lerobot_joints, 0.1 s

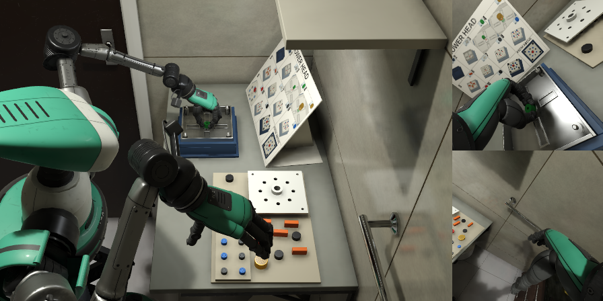R joints 137 52 -64 87 -91 116 -145, 439 -272 484, 0 0 -100, 100 0 0, 96, tips 15 -12 123, 21 106 124, 4 106 125, -13 107 122, -28 104 102. L joints 55 123 -66 119 100 -29 0, 382 515 65, 2 5 -100, -100 0 -2, 14, tips 16 -30 125, 24 -56 125, 7 -63 125, -10 -43 56, -22 -42 51. Torso joints 206. Base. Camera 427 -763 1154, 1 72 -69, 100 -1 1
{"right_j1.pos": 136.8, "right_j2.pos": 51.8, "right_j3.pos": -64.5, "right_j4.pos": 87.3, "right_j5.pos": -91.1, "right_j6.pos": 115.6, "right_j7.pos": -144.7, "right_grip.pos": 100, "right_thumb_x.pos": 14.9, "right_thumb_y.pos": -12.0, "right_thumb_z.pos": 123.1, "right_index_x.pos": 21.1, "right_index_y.pos": 105.6, "right_index_z.pos": 124.2, "right_middle_x.pos": 3.9, "right_middle_y.pos": 106.3, "right_middle_z.pos": 125.3, "right_ring_x.pos": -12.5, "right_ring_y.pos": 106.7, "right_ring_z.pos": 121.6, "right_little_x.pos": -28.1, "right_little_y.pos": 104.4, "right_little_z.pos": 102.2, "left_j1.pos": 55.5, "left_j2.pos": 122.6, "left_j3.pos": -65.9, "left_j4.pos": 118.8, "left_j5.pos": 99.8, "left_j6.pos": -28.6, "left_j7.pos": 0.1, "left_grip.pos": 15, "left_thumb_x.pos": 15.9, "left_thumb_y.pos": -30.1, "left_thumb_z.pos": 124.6, "left_index_x.pos": 24.2, "left_index_y.pos": -56.4, "left_index_z.pos": 124.9, "left_middle_x.pos": 6.7, "left_middle_y.pos": -62.5, "left_middle_z.pos": 125.0, "left_ring_x.pos": -9.8, "left_ring_y.pos": -43.1, "left_ring_z.pos": 55.9, "left_little_x.pos": -21.7, "left_little_y.pos": -41.9, "left_little_z.pos": 51.1, "t1.pos": 205.7, "forward.pos": 0.0, "left.pos": 0.0, "turn_left.pos": 0.0}

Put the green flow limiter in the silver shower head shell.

{"right_j1.pos": 136.8, "right_j2.pos": 51.8, "right_j3.pos": -64.4, "right_j4.pos": 87.3, "right_j5.pos": -91.1, "right_j6.pos": 115.6, "right_j7.pos": -144.7, "right_grip.pos": 100, "right_thumb_x.pos": 14.9, "right_thumb_y.pos": -12.0, "right_thumb_z.pos": 123.1, "right_index_x.pos": 21.1, "right_index_y.pos": 105.6, "right_index_z.pos": 124.3, "right_middle_x.pos": 3.9, "right_middle_y.pos": 106.3, "right_middle_z.pos": 125.3, "right_ring_x.pos": -12.6, "right_ring_y.pos": 106.7, "right_ring_z.pos": 121.6, "right_little_x.pos": -28.2, "right_little_y.pos": 104.3, "right_little_z.pos": 102.2, "left_j1.pos": 56.3, "left_j2.pos": 122.8, "left_j3.pos": -65.6, "left_j4.pos": 118.7, "left_j5.pos": 101.2, "left_j6.pos": -29.6, "left_j7.pos": -1.4, "left_grip.pos": 29, "left_thumb_x.pos": 15.9, "left_thumb_y.pos": -23.1, "left_thumb_z.pos": 124.6, "left_index_x.pos": 25.2, "left_index_y.pos": -70.4, "left_index_z.pos": 124.9, "left_middle_x.pos": 6.7, "left_middle_y.pos": -71.5, "left_middle_z.pos": 125.0, "left_ring_x.pos": -9.8, "left_ring_y.pos": -41.1, "left_ring_z.pos": 59.9, "left_little_x.pos": -21.7, "left_little_y.pos": -39.9, "left_little_z.pos": 53.1, "t1.pos": 205.7, "forward.pos": -0.1, "left.pos": 0.0, "turn_left.pos": 0.0}
